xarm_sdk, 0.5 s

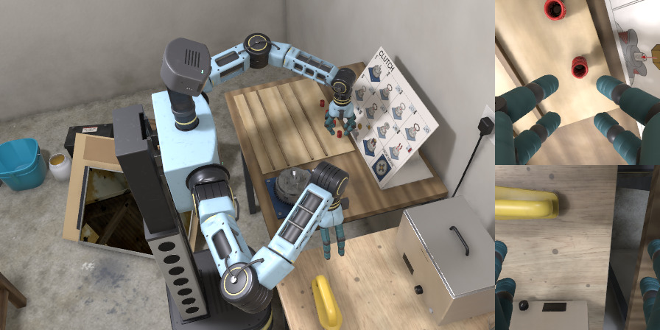R 340 -360 252, 0 0 -100, 0 100 0, 112, tips 19 -66 131, 19 66 131, -19 66 131, -19 -66 131. L 578 143 73, 0 0 -100, 93 -36 0, 30, tips 18 23 131, 19 -23 131, -19 -23 131, -19 23 131. Base. Camera 70 -996 1335, 9 64 -76, 97 -23 -8
right.set_servo_cartesian([340.0, -360.3, 251.6, 179.8, 0.0, 179.9])
right.set_gripper_position(850)
right.move_thumb(18.6, -65.9, 131.1)
right.move_index(18.6, 65.8, 131.2)
right.move_middle(-18.6, 65.8, 131.2)
right.move_ring(-18.6, -65.8, 131.2)
left.set_servo_cartesian([577.9, 143.2, 73.2, 179.8, -0.2, 68.7])
left.set_gripper_position(229)
left.move_thumb(18.5, 23.0, 131.3)
left.move_index(18.6, -23.2, 131.4)
left.move_middle(-18.6, -23.2, 131.1)
left.move_ring(-18.6, 23.1, 131.0)
base.move(0.0, 0.0, 0.0)

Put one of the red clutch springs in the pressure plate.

right.set_servo_cartesian([340.0, -360.4, 251.6, 179.9, 0.1, 179.9])
right.move_thumb(18.6, -65.8, 131.2)
right.move_index(18.6, 65.7, 131.2)
right.move_middle(-18.6, 65.7, 131.2)
right.move_ring(-18.6, -65.7, 131.2)
left.set_servo_cartesian([579.3, 143.0, 43.5, 179.9, 0.2, 67.1])
left.set_gripper_position(151)
left.move_thumb(18.5, 18.5, 130.8)
left.move_index(18.6, -18.2, 130.9)
left.move_middle(-18.6, -19.2, 130.6)
left.move_ring(-18.6, 19.1, 130.5)
base.move(0.1, 0.0, 0.0)
